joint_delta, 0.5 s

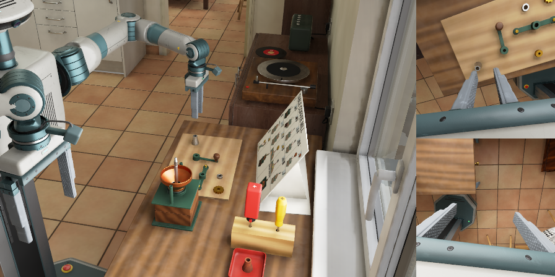R joints -16 129 35 116 -51 85 -139, 448 -356 461, 0 0 -100, 0 -100 0, 128. L joints 101 98 -104 117 -92 88 21, 373 584 179, 0 -1 -100, 2 -100 1, 36. Torso joints 710. Base. Camera 987 -892 1080, -30 79 -54, 93 36 1

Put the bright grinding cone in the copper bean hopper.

R500500500500499499500500 L470526406466444385535500 B500500500
